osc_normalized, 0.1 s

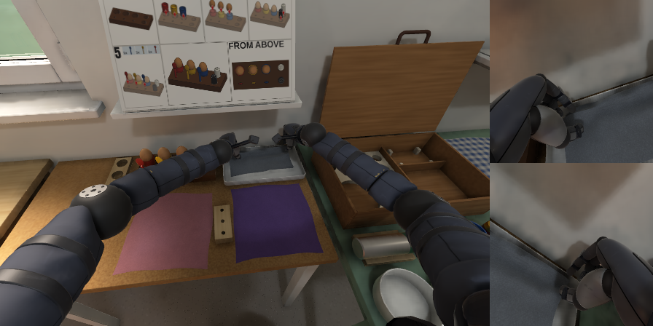R 723 -308 56, 24 -1 -97, 97 -6 24, 8, tips 15 30 124, 15 64 125, 6 43 74, -10 40 66, -22 39 60. L 721 -114 55, 23 -33 -92, -97 -2 -24, 10, tips 15 -29 124, 15 -64 126, 6 -43 74, -10 -40 66, -21 -39 60. Base. Head -12 46. Camera 130 -17 617, 68 -14 -72, -21 -98 0

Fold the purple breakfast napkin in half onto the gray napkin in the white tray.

[-0.065, 0.012, 0.027, 0.000, 0.000, 0.000, 0.46, 0.000, 0.000, 0.000, 0.000, 0.000, 0.000, 0.000, 0.000, 0.000, 0.000, 0.000, 0.000, 0.000, 0.000, 0.000, -0.052, 0.006, 0.018, 0.024, 0.005, -0.010, 0.46, 0.000, 0.000, 0.000, 0.000, 0.000, 0.000, 0.000, 0.000, 0.000, 0.000, 0.000, 0.000, 0.000, 0.000, 0.000, 0.000, 0.000, 0.000, 0.000, 0.000]
